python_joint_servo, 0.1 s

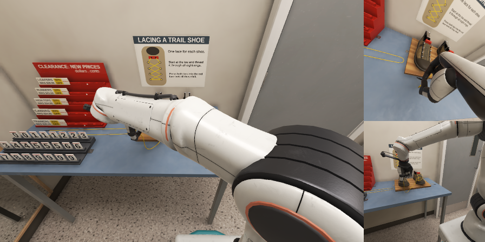R joints -50 3 103 -57 70 66, 498 359 117, 3 10 -100, 95 -32 0, 0, tips 24 58 155, 27 75 157, 10 64 89, -14 61 80, -31 59 72. Torso joints 309. Base. Camera 26 159 587, 78 1 -63, 2 -100 0
arm.servo_j([-0.874, 0.054, 1.796, -0.998, 1.229, 1.160])
arm.gripper.move(0.000)
arm.move_thumb(0.024, 0.058, 0.155)
arm.move_index(0.027, 0.075, 0.157)
arm.move_middle(0.010, 0.064, 0.089)
arm.move_ring(-0.014, 0.061, 0.080)
arm.move_little(-0.031, 0.059, 0.072)
torso.move(0.309)
base.move(0.000, 0.000, 0.000)

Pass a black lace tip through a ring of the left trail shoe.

arm.servo_j([-0.850, 0.142, 1.691, -1.092, 1.437, 1.437])
arm.move_thumb(0.028, 0.077, 0.144)
arm.move_index(0.031, 0.057, 0.145)
arm.move_ring(-0.015, 0.061, 0.080)
arm.move_little(-0.030, 0.059, 0.073)
